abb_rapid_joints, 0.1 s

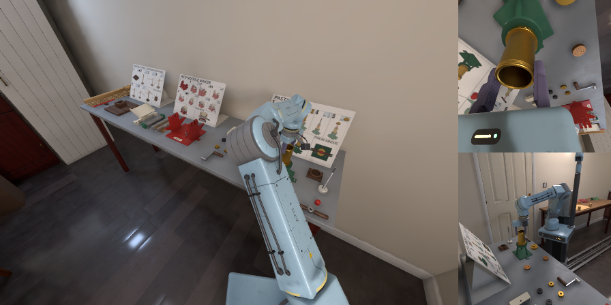R joints -41 48 -70 87 -107 -92 130, 604 24 177, 0 0 -100, -70 71 0, 48. Torso joints 495. Base. Camera 24 195 641, 75 9 -65, 12 -99 0
MoveAbsJ [-40.9,48.4,-69.7,87.0,-106.8,-91.9,129.6], vmax, fine, tool0;
g_MoveTo 48.2;
Set_torso [494.9];
Set_base [0.0,0.0,0.0];

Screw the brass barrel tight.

MoveAbsJ [-40.8,48.5,-69.7,87.1,-106.7,-91.8,130.0], vmax, fine, tool0;
g_MoveTo 62.4;
Set_base [-0.1,0.1,0.0];
